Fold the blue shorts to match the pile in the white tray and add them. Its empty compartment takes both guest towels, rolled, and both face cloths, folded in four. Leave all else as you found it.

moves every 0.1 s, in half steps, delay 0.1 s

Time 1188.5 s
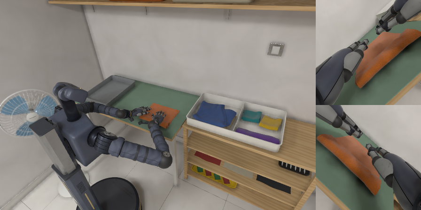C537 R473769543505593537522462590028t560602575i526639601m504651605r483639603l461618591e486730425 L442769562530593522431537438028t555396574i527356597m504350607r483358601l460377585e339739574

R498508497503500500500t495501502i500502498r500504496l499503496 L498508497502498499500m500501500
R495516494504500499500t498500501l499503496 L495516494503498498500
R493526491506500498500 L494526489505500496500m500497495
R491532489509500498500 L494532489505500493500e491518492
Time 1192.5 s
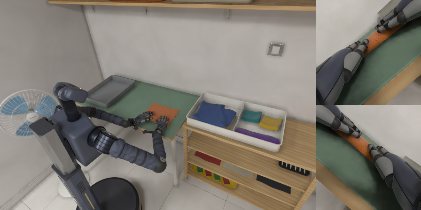C537 R478792554508586550521449584030t556604574i527643597m504654602r483644598l460623585e477747431 L449792572540586531436551442030t556396574i527356597m504347602r483355597l460377585e338747569

R512500521 L512500521
R512500521 L512500521
R515498522 L512500521
R513498520 L512498521
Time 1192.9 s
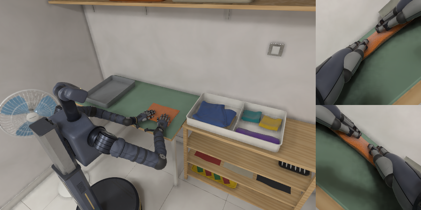C537 R481792559508586550521449584030t556604574i527643597m504654602r483644598l460622585e477746437 L452792577540586531436551442030t555396574i527356597m504347602r483355597l460377585e340746569

R512500521 L512498521e511490504
R512500521 L512498521e512488506
R515498522t499501500 L512500521
R512500521 L512500521
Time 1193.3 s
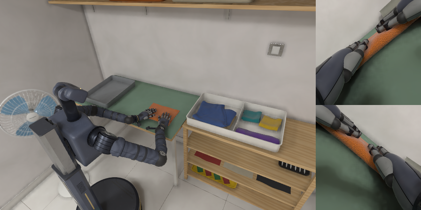C537 R484792563508586550521449583030t556604574i527643597m504654602r483644598l460622585e478745440 L454792581540586531436551442030t555396574i527356597m504347602r483355597l460377585e342745570

R512500521 L513500523
R512500521t501500500 L513500523
R512498521498500501500t501500500 L512500521498500501500
R512500521 L512500521
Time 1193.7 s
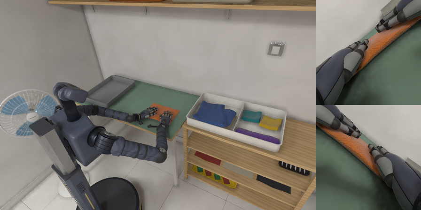C537 R486791568508586550521449583030t556604574i527643597m504654602r483644598l460622585e478744445 L457792586540586531436551442030t555396574i527356597m504347602r483355597l460377585e344744570

R515500522 L512500521
R512502521 L512500521
R515500522t498500501 L513500523
R512504519 L510500520
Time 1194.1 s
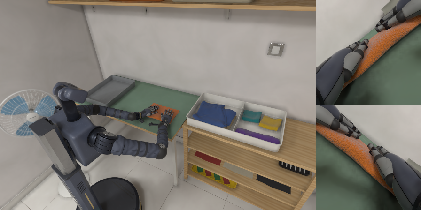C537 R489791573508586550521450584030t557604574i527643597m504654602r483644598l460622585e479741452 L460791591540587531436550442030t555396574i527356597m504347602r483355597l460377585e347742570

R508502514 L508500514
R505500506 Lt499500500
L502502503t498499500
L501502502t497499500
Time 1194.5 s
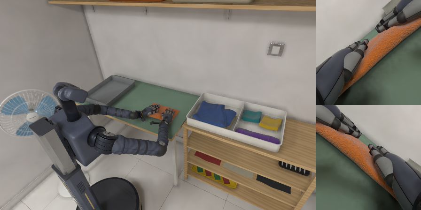C537 R491791575508587549522450584030t555604574i527643597m504654602r483644598l460622585e478740454 L461791593540587530436550442030t555396574i527356597m504347602r483355597l460377585e348742570

Lt497499500
Lt497499500
R501494502 L501494502e502490506
R501482504 L502482503
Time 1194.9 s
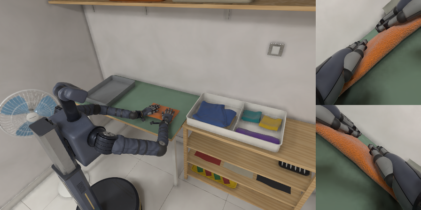C537 R491791575508587549521450584030t555604575i527643597m504654602r483644598l460622585e479740454 L461791593540587530436550442029t552395574i527356597m504347602r483355597l460377585e348741570

R501470504 L502470503
R500464503 L501462502t501500500
R496464495499500498500 L498464494t503501500
R492472486t501500500 L492470486t504501500
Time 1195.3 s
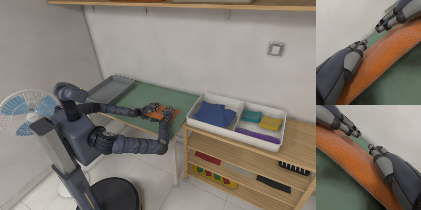C537 R491784576508587549522450584030t555604575i527643597m504654602r483644598l460622585e481737454 L462784594540587531436550442028t552395574i527356597m504347602r483355597l460377585e348739572

R486478476 L485478474498500501500
R480480465498500501500e514488463 L479480463
R475486459 L475486459e485496507
R475490459t501500500 L477492457498500501500
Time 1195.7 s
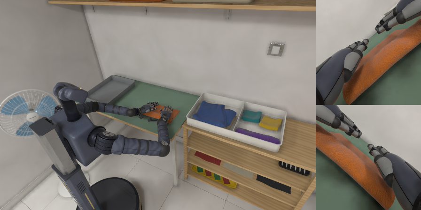C537 R487779568508587548522451584030t556604575i527643597m504654602r483644598l460622585e484734446 L457779586539587530436549441030t556396574i527356597m504347602r483355597l460377585e344737574

R476498460 L478496459t501500500
R477502462 L477502462500500500500
R477506462 L480506465t501501500
R479508463t498501500 L479510463502500499500t499500500
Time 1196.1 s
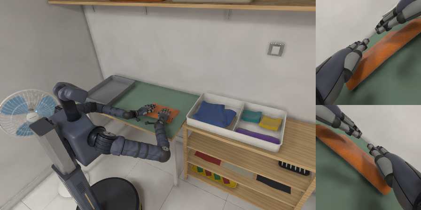C537 R482779561508587549522451584031t558603575i527643597m504654602r483644598l460622585e484735439 L453779579539587530436549441030t557396574i527356597m504347602r483355597l460377585e341739574

R481510469502500499500 L482510468
R487508477 L487508477e496506498
R493506488t501500500 L493504488t497499500
R498502497 Lt501500500
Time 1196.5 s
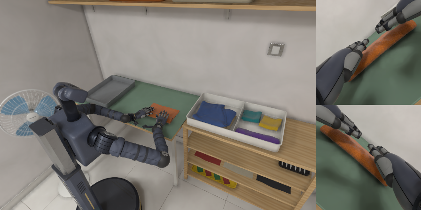C537 R479781555509587549521450584030t556604575i527643597m504654602r483644598l460622585e482738433 L450781573540587530436550442030t556396574i527356597m504347602r483355597l460377585e339742573

L500502500t501500500
Rt499500500 Lt501500500
Rt498501500
R499500498 L499500498
R498500497t499500500 L498500497 B502500500
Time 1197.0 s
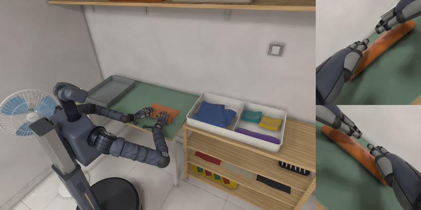C537 R479781555509587549521450584030t556604575i527643597m504654602r483644598l460622585e482739432 L450781573540587530436550442030t556396574i527356597m504347602r483355597l460377585e339742573

R496500495 L496500495 B503500500
R495500494t500500499 L495500494t501500500 B505500500
R493502491t500501500 L491500489 B506500500
R490500487 L490500487 B508500500
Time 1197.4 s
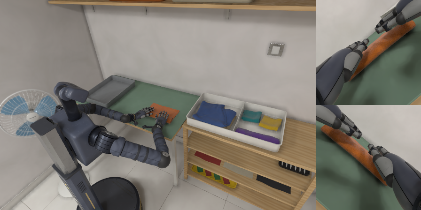C537 R479781555509587549521450584030t556604574i527643597m504654602r483644598l460622585e483739432 L450781573540587530436550442030t557396574i527356597m504347602r483355597l460377585e339742573

R489500486 L489500486t499500500 B509500500
R488500484 L488500484 B511500500
R485500484 L486502483 B512500500
R485500481 L485500481 B513500501
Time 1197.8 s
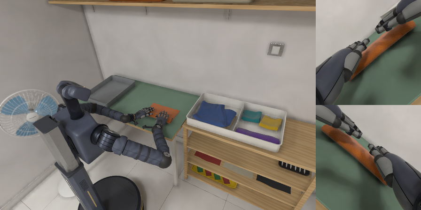C537 R479781555509587549522450584030t556604574i527643597m504654602r483644598l460622585e485740432 L450781573540587530436550442030t557397574i527356597m504347602r483355597l460377585e341744577

R483500478 L484500480t498499500e494502499 B513500501
R483500478 L481500476t500500501e494500499 B514500500
R481500476 L481500476t501500500 B515500500
R481500476 L481500476t501500500 B516500500
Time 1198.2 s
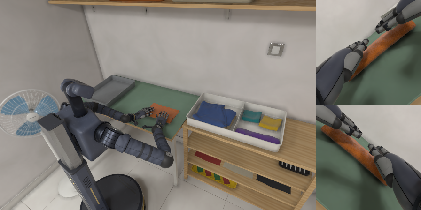C537 R479781555509587549521450584030t556604574i527643597m504654602r483644598l460622585e488740433 L450781573540587530436550442030t556396575i527356597m504347602r483355597l460377585e343744581

R480502475e500496480 L480502478 B516500500
R480500475 L480500475t499500500 B517500500
R477500475 L479500473t501500500 B517500500
R480500475 L480500475t499500500 B517500500
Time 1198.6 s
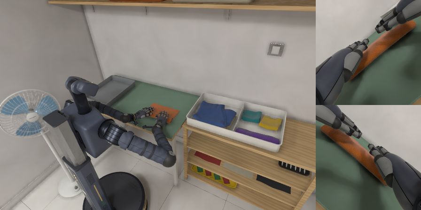C537 R479781555509587549521450584030t556604574i527643597m504654602r483644598l460622585e492740434 L450781573540587530436550442030t556396574i527356597m504347602r483355597l460377585e345746586

R480500475 L480500475e496506498 B516500500
R480500475 L480498475t499500500e499504498 B516500500
R481500476 L481498476e496506495 B516500500
R483500478 L481500476e495508494 B515500500
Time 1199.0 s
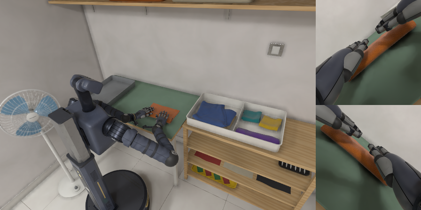C537 R479781555509587549521450584030t556604574i527643597m504654602r483644598l460622585e495740435 L450781573540586530436550442030t555396574i527356597m504347602r483355597l460377585e348748591

R483500478 L483502478e495508494 B514500500
R483500478 L484500480e496506495 B514500500
R485500481 L485500481 B513500500
R485500484 L486500483 B512500500
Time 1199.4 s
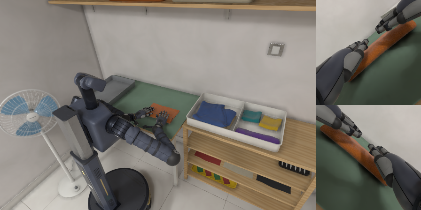C537 R479781555509587549521450584030t556604574i527643597m504654602r483644598l460622585e497740436 L450781573540587530436550442030t555396574i527356597m504347602r483355597l460377585e350749594

R486500486 L488500484 B510500500
R489498486 L489500486 B509500500
R490500487 L490500487 B508500500
R493500491 L493500491 B507500500
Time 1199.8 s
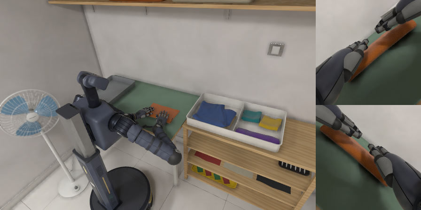C537 R479781555509587549521450584030t556604574i527643597m504654602r483644598l460622585e500740437 L450781573540587530436550442030t555396574i527356597m504347602r483355597l460377585e353751597

R495500494 L495500494 B505500500
R496500495 L496500495
L496498495 B501500499
R498498497 L498498497
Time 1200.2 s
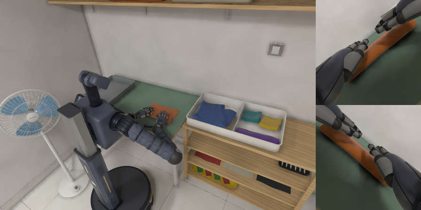C537 R479782556509587549521450584030t556604574i527643597m504654602r483644598l460622585e500740437 L450782574540587530436550441030t555396574i527356597m504347602r483355597l460377585e353751597

hold
hold
hold
R499504498 L499504498
R498510497 L498510497
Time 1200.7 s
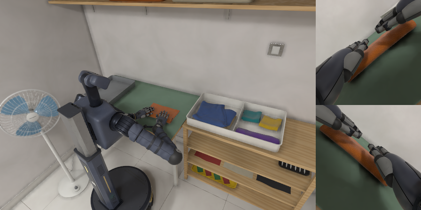C537 R479781555509587549522450584030t556604574i527643597m504654602r483644598l460622585e500740437 L450781573540587530436550442030t555396574i527356597m504347602r483355597l460377585e353751597

R496518495 L496518495
R496522495503500500500 L496522495502500499500
R498524497 L498522497
R499524498 L499524498
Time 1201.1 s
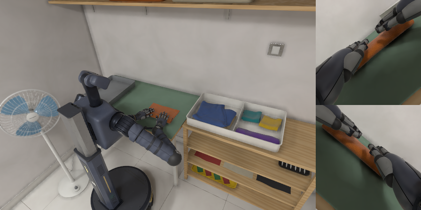C537 R479785554509586550522449584030t556604574i527643597m504654602r483644598l460622585e498742436 L450785573540586531436551442030t555396574i527356597m504347602r483355597l460377585e352753596

R499522498 L499524498
R499522498502500499500 L499522498502500499500
R500518500 L500518500
R500512500 L500512500
